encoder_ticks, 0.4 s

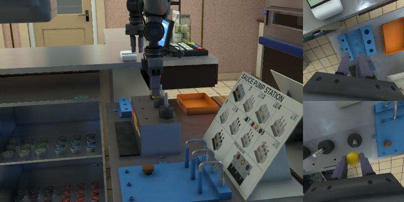R joints 87 25 -109 105 -72 -8 -6, 417 -102 212, 0 -1 -100, -7 -100 1, 36. L joints 113 65 -130 112 -69 2 14, 416 384 275, 0 0 -100, 86 -51 0, 26. Torso joints 580. Base. Camera 217 -1286 561, 15 94 -31, 99 -16 -2
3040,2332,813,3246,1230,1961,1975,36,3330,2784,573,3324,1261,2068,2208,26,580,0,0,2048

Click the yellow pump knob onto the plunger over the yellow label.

3108,2169,787,3134,1255,2062,1999,26,3327,2784,573,3322,1265,2067,2207,26,582,0,0,2048
